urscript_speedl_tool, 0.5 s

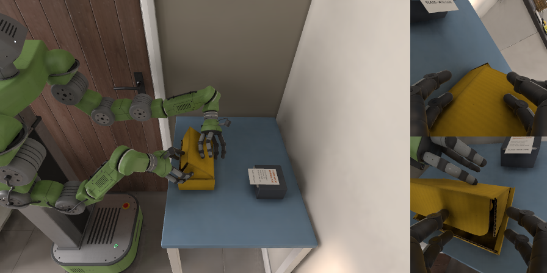R -71 730 572, 66 63 42, 39 19 -90, 79, tips 18 -49 147, 18 47 147, -18 47 147, -18 -48 147. L 47 740 636, 7 58 -81, -58 -64 -51, 78, tips 19 47 146, 18 -47 147, -18 -47 147, -18 47 147. Base. Camera 852, 1 70 71, 100 -2 0

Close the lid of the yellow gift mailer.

speedl(in_tool([-0.022, 0.019, 0.009, -0.25, -0.19, -0.03]), a=5) # right
rq_move(123) # right
set_thumb([0.002, 0.005, -0.002]) # right
set_index([0.000, 0.000, 0.000]) # right
set_middle([0.000, 0.000, 0.000]) # right
set_ring([0.000, 0.000, 0.000]) # right
speedl(in_tool([-0.011, 0.003, 0.000, 0.01, 0.01, 0.22]), a=5) # left
rq_move(97) # left
set_thumb([0.000, 0.000, 0.000]) # left
set_index([0.000, 0.000, 0.000]) # left
set_middle([0.000, 0.000, 0.000]) # left
set_ring([0.000, 0.000, 0.000]) # left
set_base([0.000, 0.000, 0.000])
